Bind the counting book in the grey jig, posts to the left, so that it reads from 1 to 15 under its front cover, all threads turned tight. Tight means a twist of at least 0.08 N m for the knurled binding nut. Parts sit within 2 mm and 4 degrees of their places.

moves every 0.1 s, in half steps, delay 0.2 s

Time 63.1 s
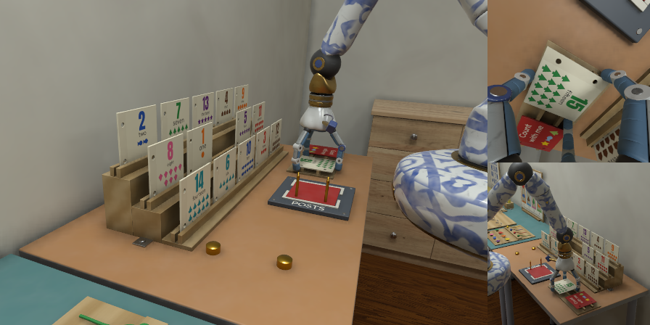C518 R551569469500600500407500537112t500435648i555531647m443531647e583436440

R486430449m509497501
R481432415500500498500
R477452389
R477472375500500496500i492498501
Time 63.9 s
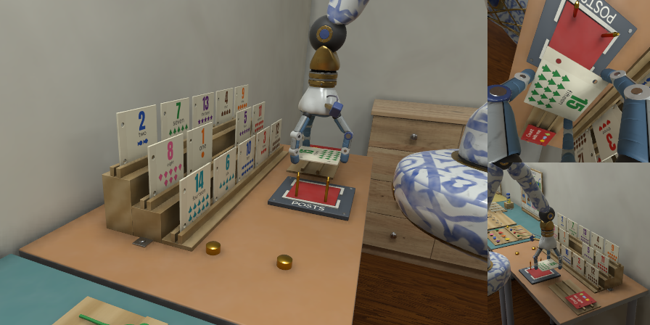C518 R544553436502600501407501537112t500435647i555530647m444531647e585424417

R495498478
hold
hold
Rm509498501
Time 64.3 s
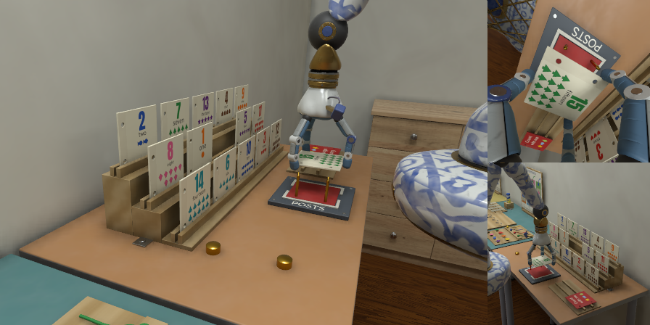C518 R542553427503600501407502536112t500435647i555530647m444531647e584422412

hold
hold
Ri491498501
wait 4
R496506488
R493512478
R493514480
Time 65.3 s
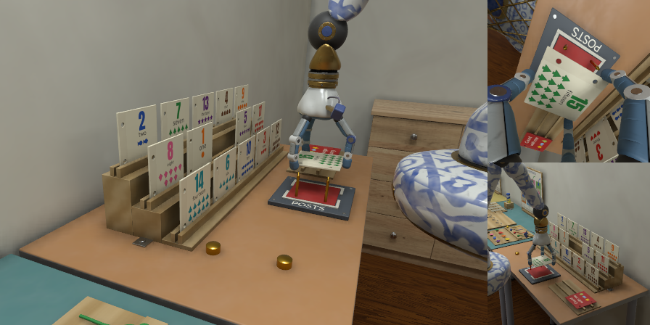C518 R542553427503600500407502536112t500435647i555531647m444531647e584423412

R498516488
R500518494
R500518498
R500512500
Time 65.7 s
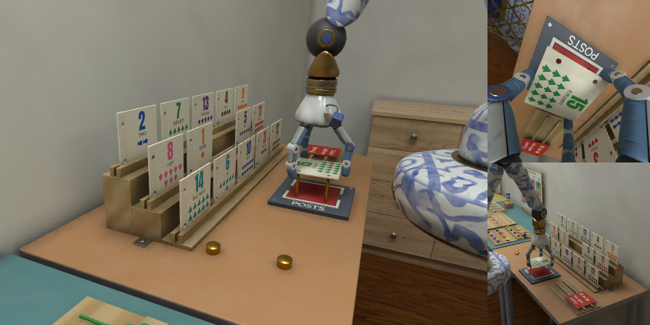C518 R541557423503600501407502536112t500435647i555531647m444531647e580424412

hold
R500502500500502500500
hold
hold
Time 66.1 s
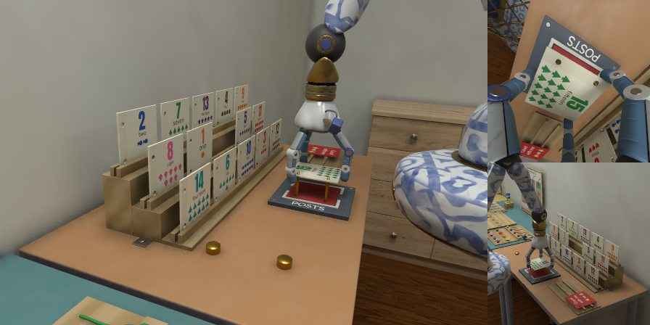C518 R541559423503600500407502537111t500435647i555530647m444531647e579425413

hold
R500496500i492499500
R500494500
R500500500
R500508500
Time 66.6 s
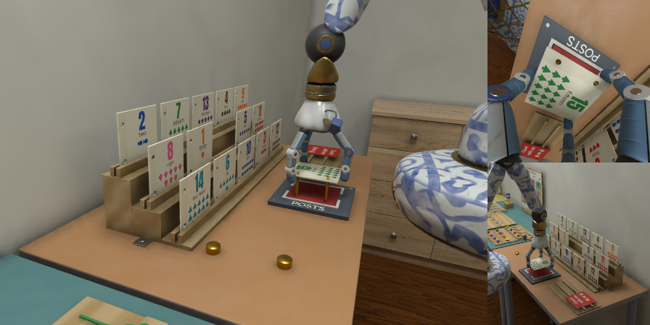C518 R541558423503600500407502537111t500435647i554530647m444531647e579425413

R500508500
hold
hold
R500516500m509497501
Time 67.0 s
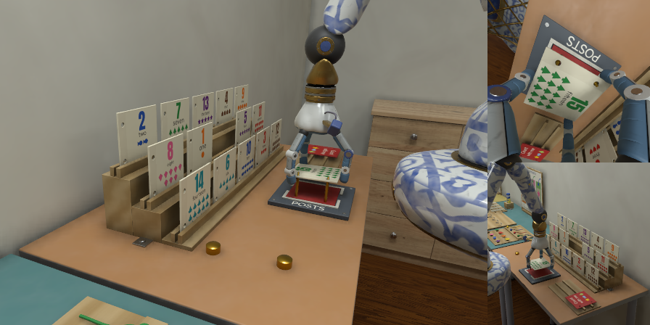C518 R541559423503600500407502537111t500436647i554530647m444531647e578425413

R500530500
R500536500i493497501m508497501
R500532500i495498501m506498501
R500520500i501500500m500499500
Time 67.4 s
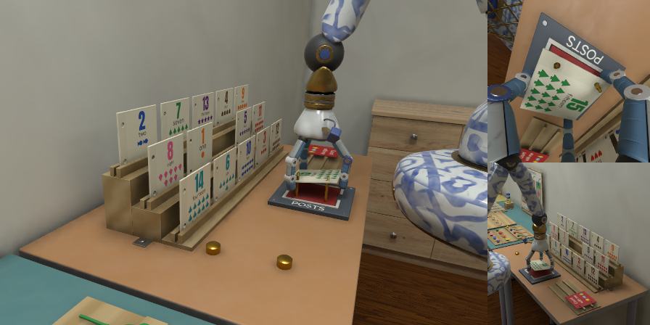C518 R541565423503600500407503537107t500436647i552530647m446530647e574428414

R500508500t500499500i504502500m497501500
R500504500t500498500i505502500m496501500
Rt500498500i505503500m496502500
Rt500497500i506503500
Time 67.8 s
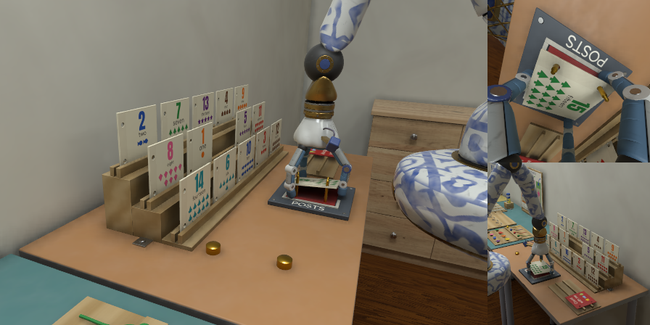C518 R541567423502600500407502537110t500435647i552529647m444531648e572430415

Rt500496500i507504500m497502500
Rt500497500i507504500m499501500
R500494500i507504500
R500464500i503502500
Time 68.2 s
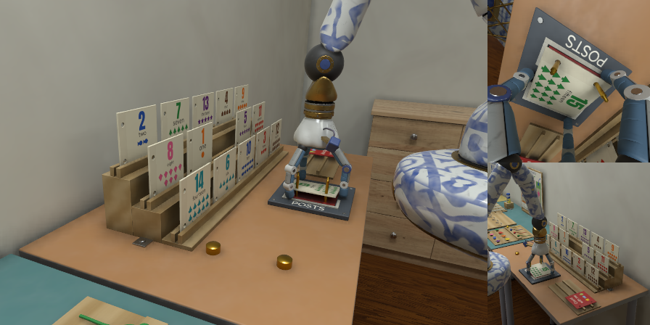C518 R541567423502600500407502537120t500431647i558533647m440533648e572430415

R496434496t500506499i498500499m501501499
R477426483t500512499i492496499m505498499
R455434466t500511499i491495499m508496499
R430446449t500507500i490494500m509495500
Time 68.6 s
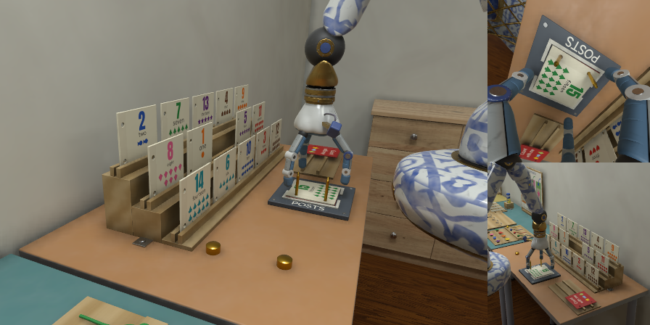C518 R540558422502600501407502537117t500435647i559534647m441533647e577426413

R413456437t500504500i489494500m510495500
R407464434t500503500i489494500m510495500
R405468432t500505500i489494500m510495500e459520488
R407474430498500502500t500507500i489494500m510494500
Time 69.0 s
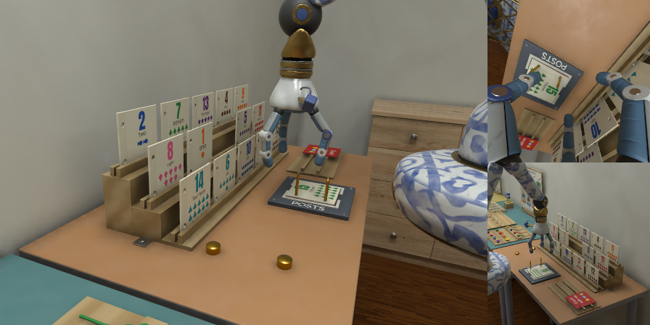C518 R524547411503600501407502537093t500444647i546526646m453527647e578424406

R407478430t500508500i490494500m510494500
R407484426498500504500t500508500i490494500m510494500
R409490428t500511500i490494500m511494500
R417496435t500512500i490494500m511494500
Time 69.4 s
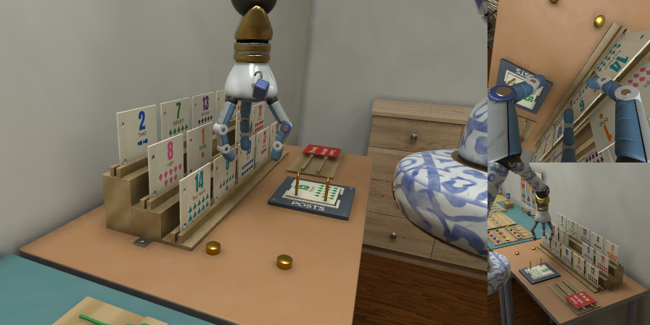C518 R503542396503600501407502537069t500453647i534519646m464521647e568429403

R430502449498498504500t500512500i490494500m511494500
R451510474t500512500i496498500m507496500
R472516493t500512500i495498500m505497500
R486512501t500501499i497499499m503498499
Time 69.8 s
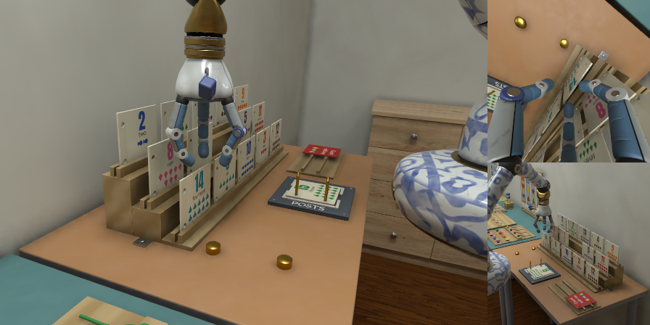C518 R485542383501600500407501536038t500469647i522512647m478513647e555440397

R496504502500500502500t500503498i491495497m509495497
Rt500505500i498499500m502499500
Rt500504500i498499500m502498499
Rt500506499i496497498m505497498
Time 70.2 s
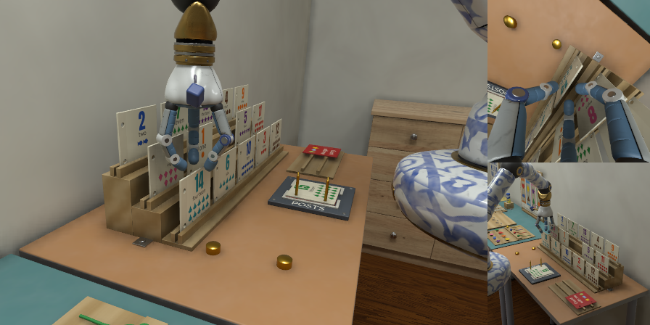C518 R483543383500600500407500536024t500476646i516509645m484509645e554441397

Rt500502501i501500501m499501501
R502514500t500503501i499499501m500500501
R502534502t500503501i500500502m500500502
R500536502t500505500i497498501m503498501
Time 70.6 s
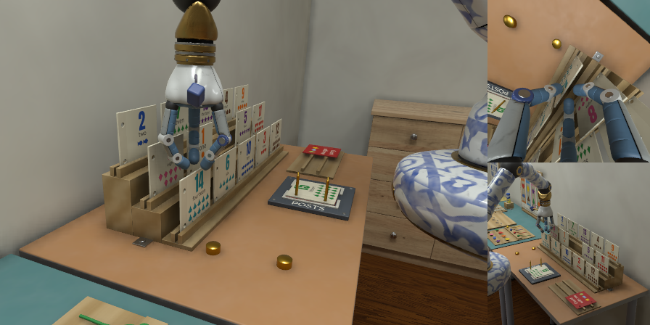C518 R483544383500600500407500536020t500480646i515509645m485509646e554441397

R500518502t500505500i496498500m504498500
R500504500t500505500i495497500m505497500
R500502500t500505500i495497500m505497500
Rt500505500i495497500m505497500
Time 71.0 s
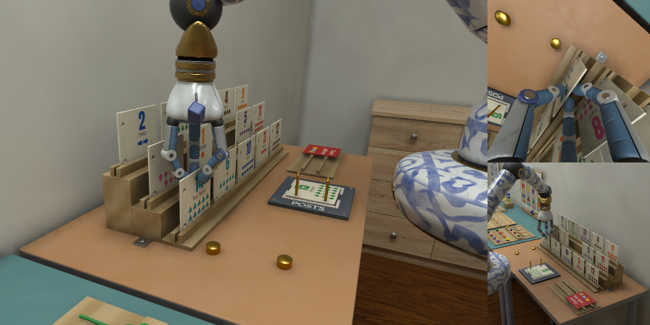C518 R483549384500600500407500536011t500486647i512507647m488507647e552443397

Rt500505500i495497500m505497500
Rt500499500i499500500m505497500
Rt500503498i496497497m504497497
Rt500508496i492494494m507495494
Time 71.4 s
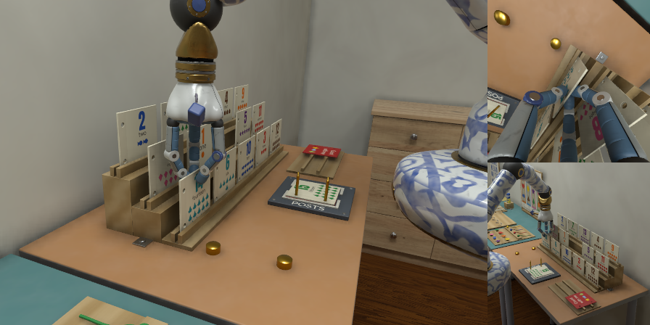C518 R483550384500600500407500536004t500489648i508505648m493505648e552444397

R504484504t500511494i488492492m511493491
R510458510t500511495
R531446533498500496500t500510495i489493493
R559450566498500492500
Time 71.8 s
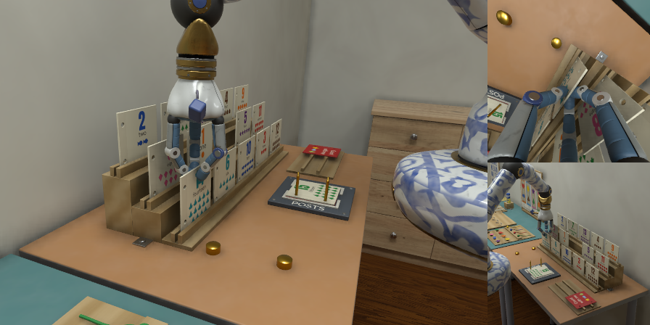C518 R484547384500600500407500536001t500490646i506504646m494504646e552443397

R576456587498500490500
R584460591498500488500
R582466595498500488500
R578474599498500488500
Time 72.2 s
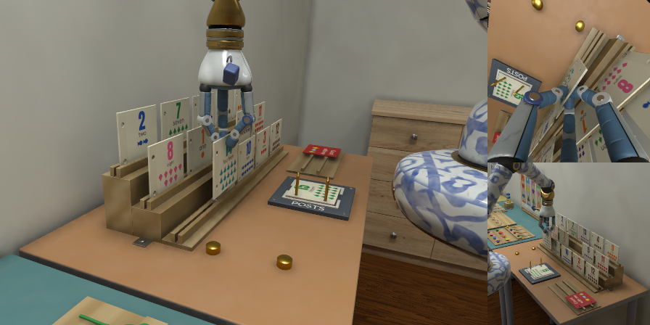C518 R497537398505600498407505536001t500490646i506504646m494504646e563433403

R578482603498500488500
R576488607498500490500
R574494609498500490500
R572500609498500488500
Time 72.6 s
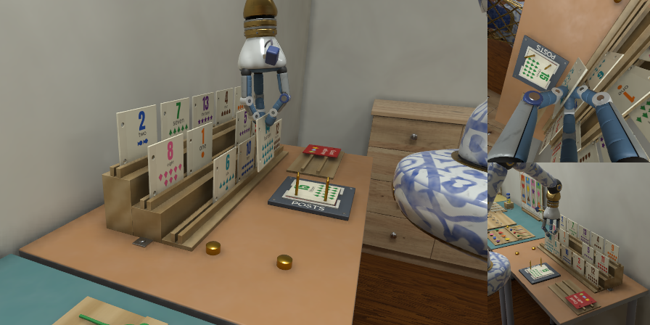C518 R514531419512599495407513536001t500490646i506504646m494504646e575427410

R570508607498500488500i489493493m509493494
R570516605498500488500
R570526603497500486500e504516552
R570536603495500486500m511493493e496524558
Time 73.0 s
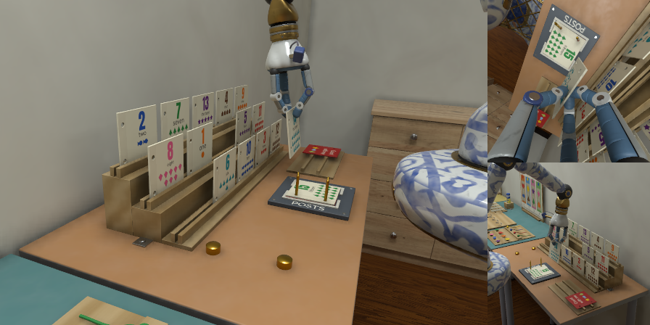C518 R533532445520598492409521535001t500490646i506505646m494504646e581426419

R566542597495500486500e492530556
R562542588497500486500
R547538564500500490500
R525532533500500494500
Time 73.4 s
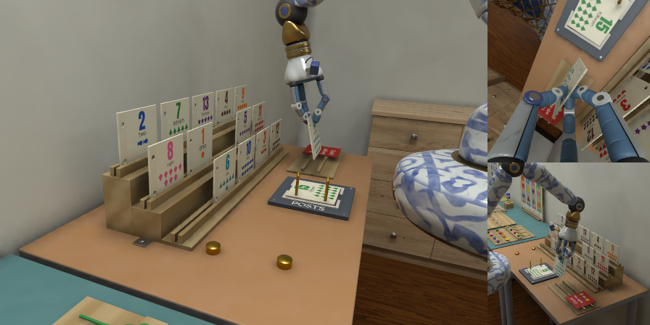C518 R548541465530595488412532534001t500490646i506505646m494504646e580432431

R508520510
hold
R500500500
hold
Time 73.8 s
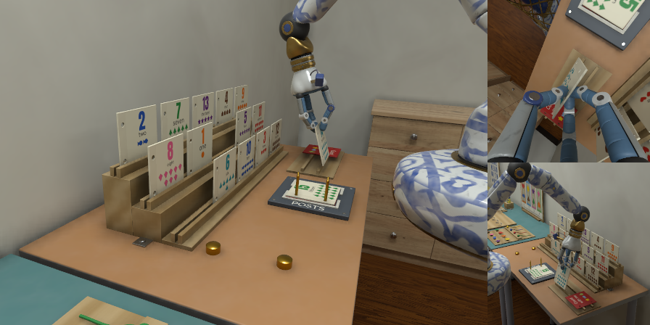C518 R551545469532594488412535534001t500490646i506505646m494504646e579435435

hold
R500506500
R498516500498500502500
R498524500496502502500
R498524500m510493493
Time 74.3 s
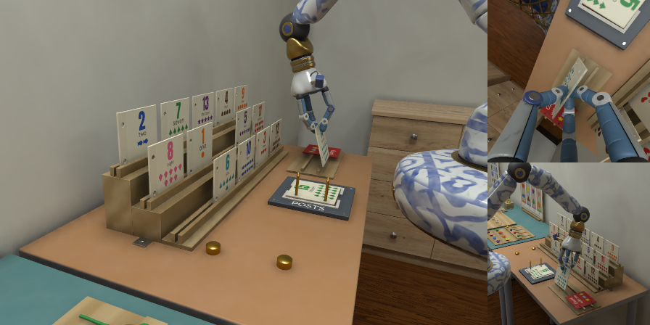C518 R551547469532594487412534534001t500490646i506505646m494504646e578436436

R500518500498500500500t500504498i495497497m505497497
Rt500499500i501500500m500500501
Rm499500500
Rt500499500i501501500m499501500
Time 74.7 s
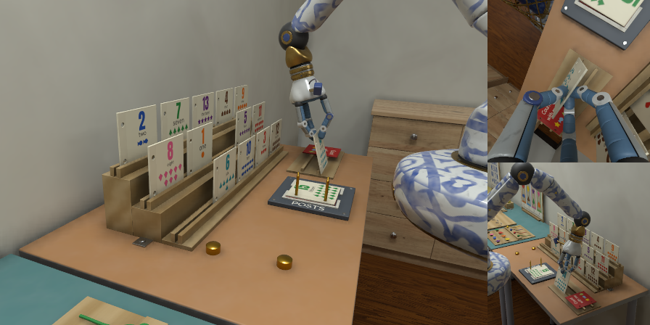C518 R551551469531594485412535534002t500489647i507505646m494505646e577438438

Rt500498499i502501499m498501499
Rt500497499i503501499m497501499
Rt500492500i508504500m491504500
Ri508504501
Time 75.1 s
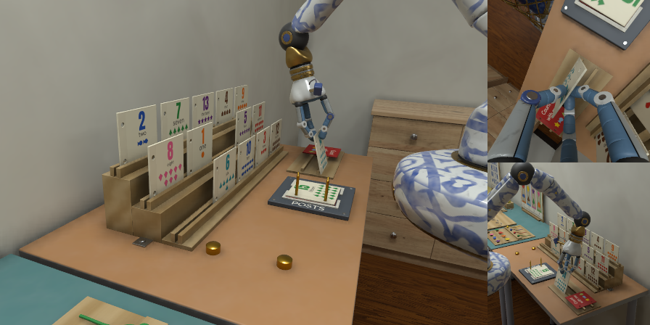C518 R551551469531594485412534534006t500487646i508506646m492506646e577438438

Rt500496500m493503501
Rt500501500i502501501m497501501
R490510502502500500500t500495500i505503500m494503500
R476524507504498500500t500496500i504502500m497502500
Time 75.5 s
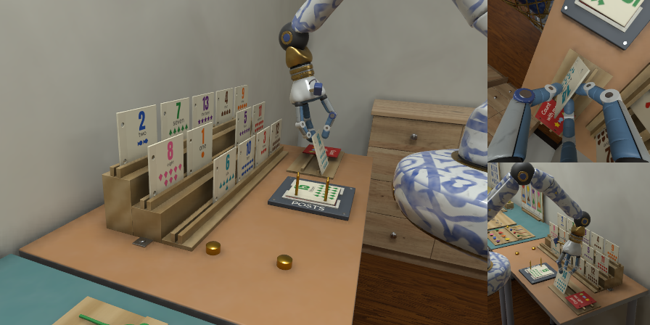C518 R551551469531594486412534534022t500480646i516510646m484510646e577438437

R470534509t500494500i505503500m495503500
R474540507502500500500t500495500i505502500m495503500
R480544505t500495500i505502500m495503500
R484546505t500495500i505502500m495503500
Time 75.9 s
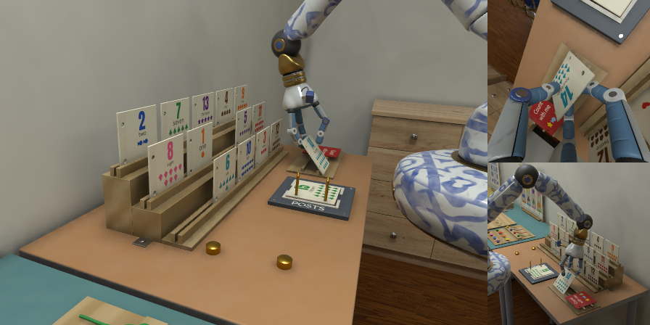C518 R546556471532594487412534534033t500475646i521512647m479512647e573442439

R484530507t500496500i505503500m496502500
R482506507t500495500i504503500m496502500
R494492502504500512500t500495500i504503500m496502500
R520492493511500528500t500491500i508505500m492505500
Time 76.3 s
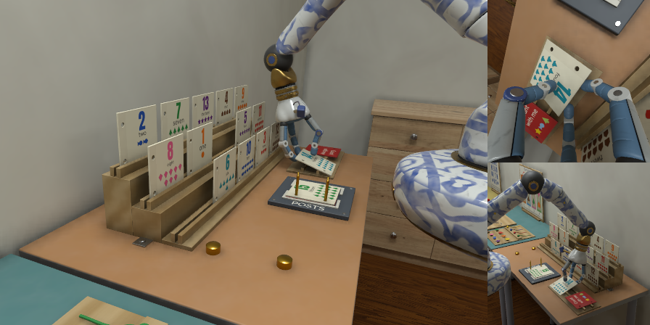C518 R542564473532594488412534534047t500468646i527516647m473516647e568449442

R539494486514500539500t500487500i512506500m488507500
R545498482516500543500t500484500i515508500m485508500
R534500489513500533500t500483500i516509500m484509500
R516500493t500483500i516509500m484509500
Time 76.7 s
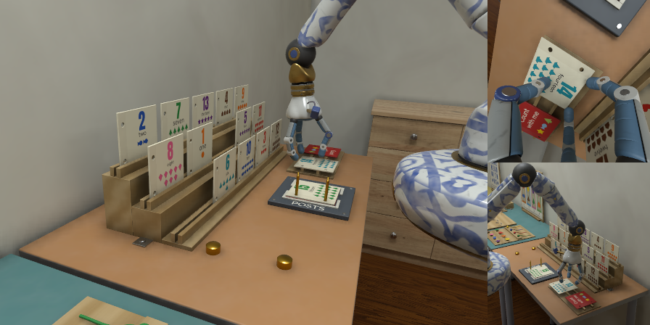C518 R547563471511599496407512536068t500457647i536521647m464521647e577440440

R504500500500500504500t500483500i516509500m484509500
Rt500485500i515509500m485509500
R502500500t500489500
hold
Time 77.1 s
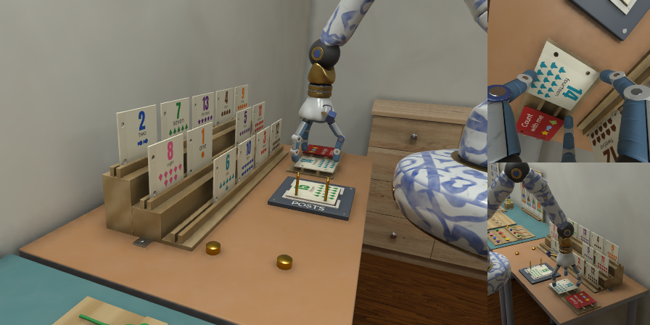C518 R550563470500600500407500536119t500432647i559534647m442534647e585434438

hold
hold
R504520498
R508538496500502500500t500505500i499499500m501499500
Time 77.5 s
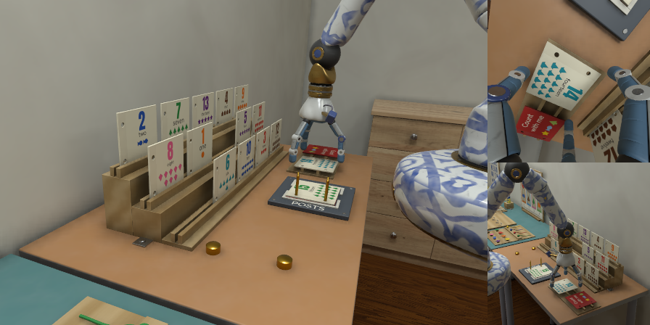C518 R550563469500600500407500536130t500426647i563537647m437537647e585434438

R506530496t500511500i494496500m506496500
R502512498500502500500t500512500i491495500m509495500
Ri491495500m509495500
Rt500505500i491495500m509495500
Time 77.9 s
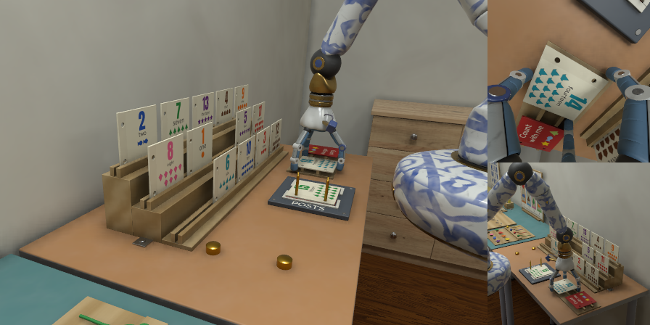C518 R551569469500600500407500537115t500436647i558533647m442533647e582436440

Rt500494500i498499500m502499500
Rt500498501i494497501m506497501
Rt500502501i492497501m508497501
Rt500503501i491496501m508496501
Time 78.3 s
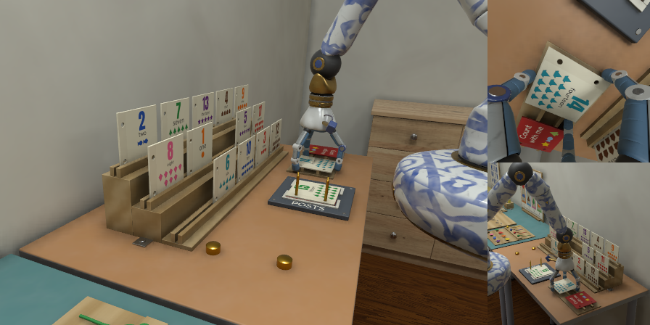C518 R551569469500600500407500537113t500435647i556531647m444531647e582436440

R498494496m508497501
R493462476
R486430449
R483432415500500498500i492498501
R480452391
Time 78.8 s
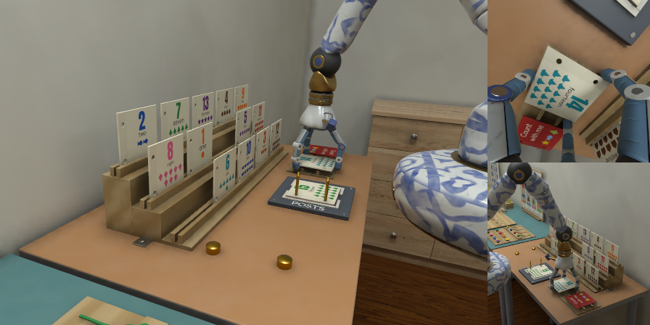C518 R550566467500600500407500537111t500436648i556530647m444530647e583434437

R477472377500498498500
R479484375
R482492393498498498500
R487494418
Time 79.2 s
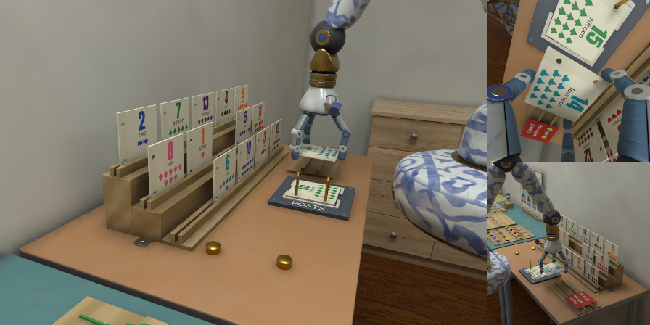C518 R545554442501600501407500537111t500436648i556530647m444530647e585424417

R492498452498500498500m508498501
R497498478
hold
R500500500498500500500
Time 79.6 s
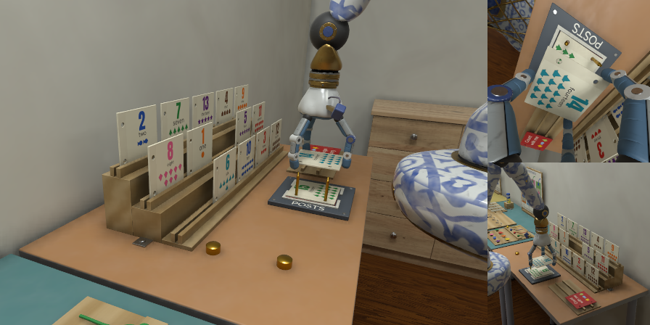C518 R542553428502600501407501536111t500436648i556530647m444530647e584422412

hold
hold
hold
R496506488
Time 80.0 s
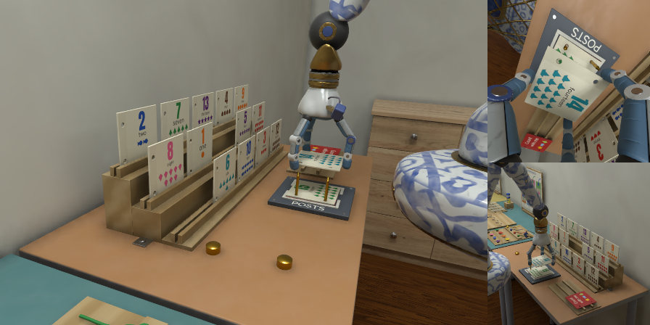C518 R542553427502600500407502537111t500436648i556530647m444530647e584422412

R493512478m509498501
R493516480
R498516488
R500518496
